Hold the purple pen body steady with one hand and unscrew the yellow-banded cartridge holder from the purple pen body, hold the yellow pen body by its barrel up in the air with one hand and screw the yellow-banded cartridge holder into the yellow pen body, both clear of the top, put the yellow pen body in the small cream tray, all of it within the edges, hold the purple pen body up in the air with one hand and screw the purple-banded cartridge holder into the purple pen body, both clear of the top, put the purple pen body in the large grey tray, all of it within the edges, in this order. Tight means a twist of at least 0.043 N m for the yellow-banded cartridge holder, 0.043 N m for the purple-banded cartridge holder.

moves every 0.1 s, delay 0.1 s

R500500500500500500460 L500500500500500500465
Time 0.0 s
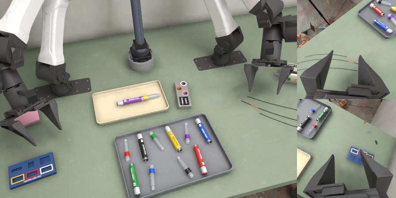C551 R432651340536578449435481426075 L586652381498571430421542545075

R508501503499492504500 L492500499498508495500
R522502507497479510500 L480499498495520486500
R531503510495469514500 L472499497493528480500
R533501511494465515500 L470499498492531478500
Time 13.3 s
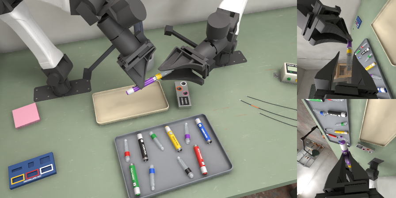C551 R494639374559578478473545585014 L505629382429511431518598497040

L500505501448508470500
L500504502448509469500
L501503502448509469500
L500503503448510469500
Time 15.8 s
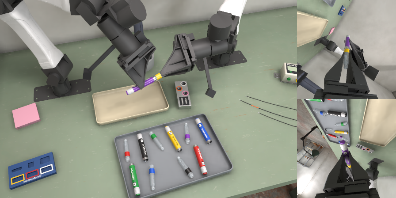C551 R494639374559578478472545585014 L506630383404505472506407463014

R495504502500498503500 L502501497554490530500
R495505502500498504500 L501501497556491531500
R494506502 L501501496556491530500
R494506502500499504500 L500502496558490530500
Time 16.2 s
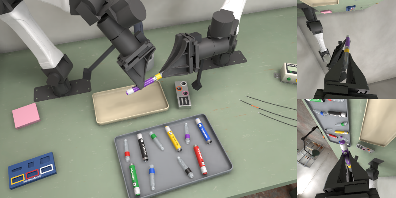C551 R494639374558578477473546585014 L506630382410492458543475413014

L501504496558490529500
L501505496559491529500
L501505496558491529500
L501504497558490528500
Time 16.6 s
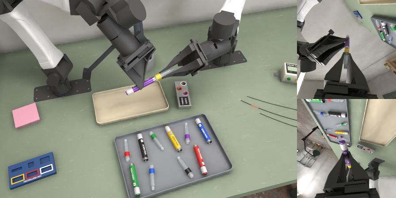C551 R494639374558578476474545585014 L506631382418496443545559432014

L502504497559490529500
L503503498558490529500
L503502499556490529500
R498504505501496502500 L502501500557491529500
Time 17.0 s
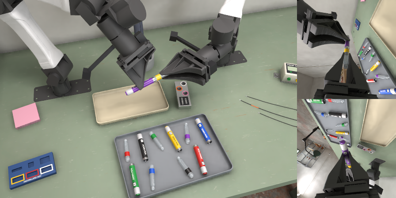C551 R493639373558578476474546585014 L506631381424513436515599502014

R501502506501495501500 L501500501553492527500
R502501505 L501499500535495517500
L501498500515497507500
R501501505 L501498500504499502500
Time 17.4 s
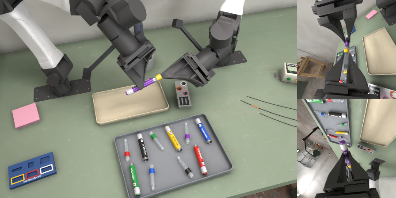C551 R494639374558578476474545585014 L506632382423527441484581557014

hold
hold
L500497499501500500526
hold
hold
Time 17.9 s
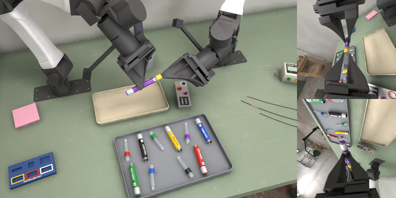C551 R494639374558578477474545585014 L506632382424527441484580558015

L500497500500500501500
L500496499496500499500
L501494497478501490500
L501493496458503480500
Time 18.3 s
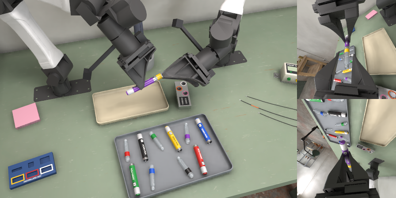C551 R494639374559578477473545585014 L506632382424527441486582556040

L500494499447505474500
L498500504446507472500
L498502505447508472500
L499501503447508472500
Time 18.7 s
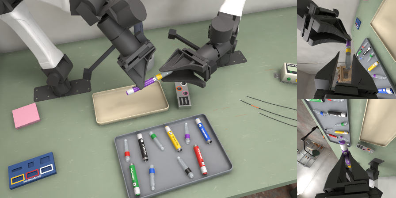C551 R494639374559578477473545585014 L506630382425509435521597489040

L499501502446508472500
L498503504446509471500
L498504504447509471500
L498503504447509472500
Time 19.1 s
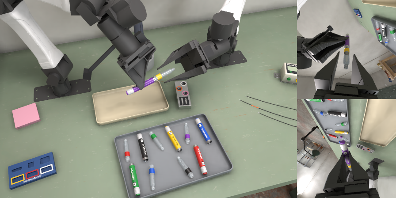C551 R494639374559578477473545585014 L506630382420494440545559433040

L498504504447510472500
L499506504447510472500
L499506503448510472500
L499505502447510471500
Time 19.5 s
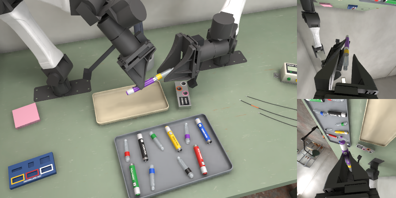C551 R494639374559578477473545585014 L506631382409490459542471414040

L500500500446509471500
L501493499448508474500
L501487498463506484500
L500489499483503494500
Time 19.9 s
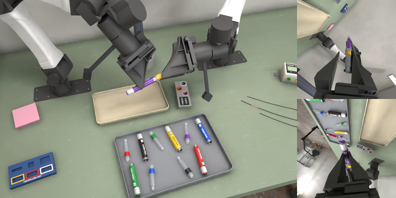C551 R494639374559578477473545585014 L506632383403501474511412454040

hold
hold
L500495500499501500460
hold
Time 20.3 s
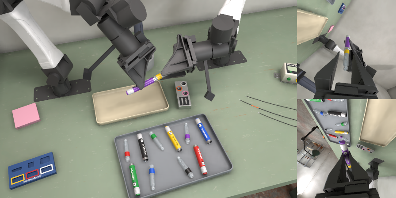C551 R494639374559578477473545585014 L506631382403502475508409460039

hold
hold
L500494499502499502500
R498501503 L500491498517497512500
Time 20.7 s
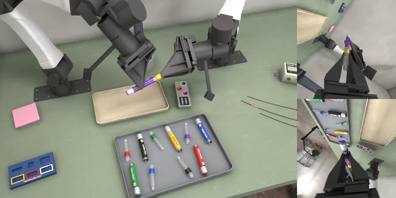C551 R494639374559578477473545585014 L506631383403502475508409459014

R496502502500498502500 L501489496535494523500
R495504502500498503500 L500494498546492528500
R494506503500498504500 L500500499550492529500
R492507503500498505500 L502502499551491528500
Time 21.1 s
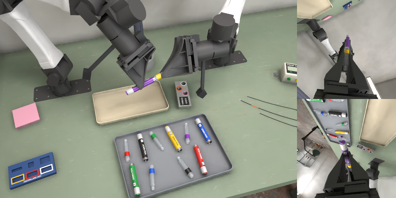C551 R494638374559578477473546585014 L506631382406492466533447422014

R491507502 L501503499552492528500
L501504499553491527500
R492508502 L501504498554491527500
R492508502500498506500 L501503498553491526500
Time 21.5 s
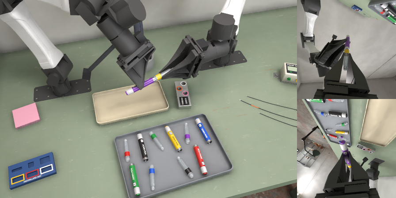C551 R493638373558578477473546585014 L506631382415488449547523415014

L501502498554491526500
L501503498553491526500
R491507502 L501504499553491526500
L501504499552491525500
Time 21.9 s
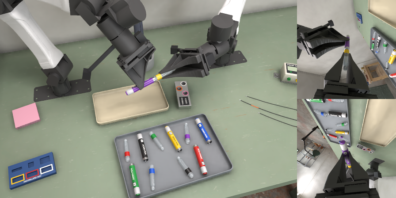C551 R494639373558578476473546585014 L506631382423500436532587462014

L501504499553492525500
L502502498552491526500
R495505501500499503500 L502500499549492524500
R497504501 L504501499532494515500
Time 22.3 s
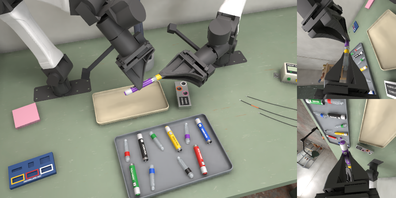C551 R492639374557579477472545585014 L506632383426520436498595532014

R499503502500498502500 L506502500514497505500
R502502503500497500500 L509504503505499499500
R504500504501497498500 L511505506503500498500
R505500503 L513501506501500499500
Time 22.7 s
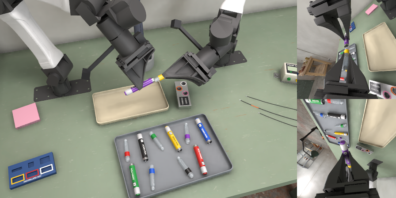C551 R493639374557579478471545585014 L508633383426528439490585551014

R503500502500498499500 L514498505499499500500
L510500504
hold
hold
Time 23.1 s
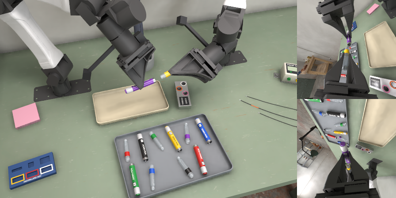C551 R493639374558579479471544585014 L512631384427527437489586550014

hold
R494517504508501504500 L515495505501499500500
R486534508516504510500 L528485507502498500500
R484549516524507515500 L533474509504496500500
R488552522528509516500 L528467511506497501500
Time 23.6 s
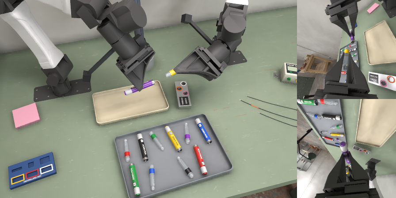C551 R492644376554583485471535589014 L517629385428528436488585551014

R493552523526510514500 L523467513506497501500
R496547520520509511500 L517473513505497501500
R499541515512505507500 L509483510
R502533509506502504500 L504492506
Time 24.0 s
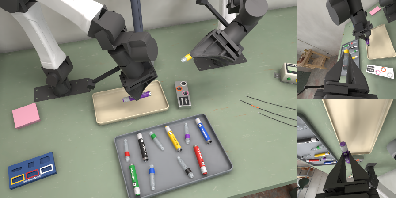C551 R490660382540591506477504597014 L526620388431532435484581557014

R502526504
R501521503
R500517503
R500514502
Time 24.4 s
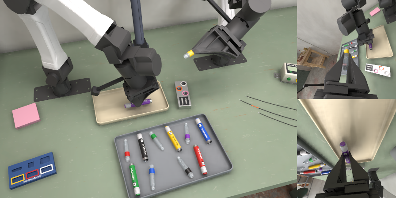C551 R490671385537592511480496598014 L528618390432534435483579559014

R500511502500500501500
R500509503
R500506501
R500503500
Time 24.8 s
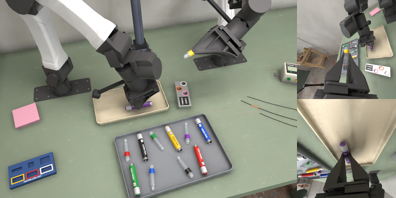C551 R491675385536593511480497598014 L528618390432534435483579559014

R500502500500500500500
hold
R500503501
hold
R499503500500501500517
hold
R499503502501500500500
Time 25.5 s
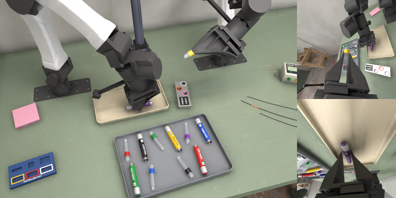C551 R491675385537593510480497598025 L528618390432534435483579559014

hold
hold
hold
R498482499500500499503 L498500501500501501500
R498462496500501499500 L497503501501502501500
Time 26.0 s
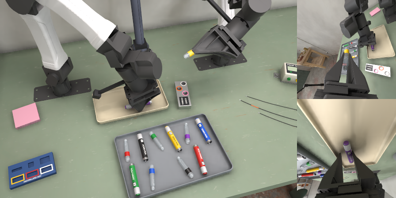C551 R491675385537592510480497598031 L528618390432534435483579559014

R504454488501511502500 L498504501
R512459480501523505500 L498503501
R517471476501532507500
R519483476502534507500
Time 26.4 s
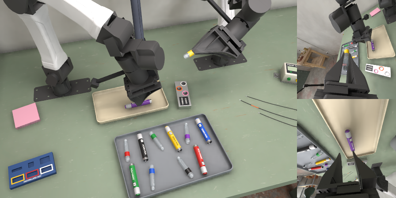C551 R491664382535593508489495599034 L527618390431534436483579559014

R520493476503535507500
R522497475502536506500
R524499474501536506500
R525500473500536505500
